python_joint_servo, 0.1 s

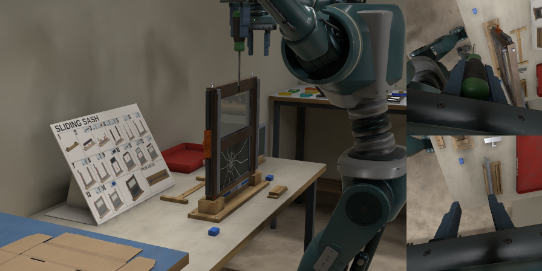R joints 121 60 -100 109 110 -103 -43, 402 -285 434, 0 -2 -100, 100 3 0, 44. L joints 152 50 -107 123 139 -97 130, 267 179 514, 0 0 -100, 86 -51 -1, 29. Torso joints 432. Base. Camera -308 1478 558, 45 -87 -21, -89 -46 0
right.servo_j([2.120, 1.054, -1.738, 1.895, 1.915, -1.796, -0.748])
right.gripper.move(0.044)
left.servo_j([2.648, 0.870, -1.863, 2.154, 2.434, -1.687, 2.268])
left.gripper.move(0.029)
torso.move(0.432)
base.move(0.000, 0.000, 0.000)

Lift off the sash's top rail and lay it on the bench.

right.servo_j([2.137, 0.914, -1.689, 1.929, 2.010, -1.776, -0.567])
left.servo_j([2.553, 0.896, -1.806, 2.213, 2.377, -1.667, 1.997])
left.gripper.move(0.000)
